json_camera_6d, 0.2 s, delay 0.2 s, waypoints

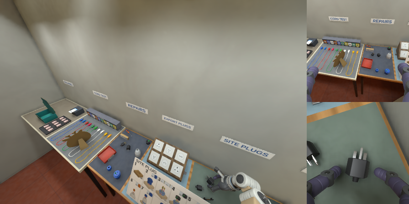R 377 512 653, -22 59 78, 80 -35 49, 53, tips 0 -35 146, 0 35 146. L -557 153 223, 24 -3 97, 96 16 -24, 126, tips 0 75 146, 0 -74 147. Base. Camera 805, 0 -84 -54
{"right": {"position": [0.377, 0.512, 0.653], "rotation": [-0.561, -0.731, 0.388, 0.797, -0.350, 0.493], "gripper": 0.053, "thumb": [0.000, -0.035, 0.146], "index": [0.000, 0.035, 0.146]}, "left": {"position": [-0.557, 0.153, 0.223], "rotation": [0.146, -0.987, -0.069, 0.959, 0.159, -0.236], "gripper": 0.126, "thumb": [0.000, 0.075, 0.146], "index": [0.000, -0.074, 0.147]}, "base": [0.000, 0.000, 0.000]}

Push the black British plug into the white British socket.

{"right": {"position": [0.378, 0.518, 0.654], "rotation": [-0.383, -0.913, 0.142, 0.850, -0.287, 0.441], "gripper": 0.054, "thumb": [0.000, -0.036, 0.146], "index": [0.000, 0.035, 0.146]}, "left": {"position": [-0.556, 0.153, 0.223], "rotation": [0.148, -0.987, -0.070, 0.959, 0.160, -0.235], "gripper": 0.126, "thumb": [0.000, 0.075, 0.146], "index": [0.000, -0.074, 0.147]}, "base": [0.000, 0.000, 0.000]}
